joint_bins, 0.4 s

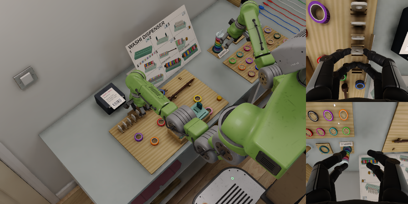R joints 26 -3 58 65 56 -133 -64, 542 -387 207, 28 0 -96, 0 100 0, 50, tips 18 -33 147, 18 33 147, -18 33 147, -18 -33 147. L joints -4 27 33 28 146 106 -30, 625 163 60, 0 0 -100, 100 1 0, 25, tips 18 20 146, 18 -20 146, -18 -7 142, -18 7 142. Torso joints 778. Base. Camera -86 640 1462, 42 -33 -84, -68 -74 -5

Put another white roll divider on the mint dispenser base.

128 128 128 128 128 128 128 102 128 128 128 128 128 128 128 128 128 128 128 128 113 55 212 163 89 197 105 21 128 134 130 128 119 131 128 120 131 128 136 131 128 128 128 128
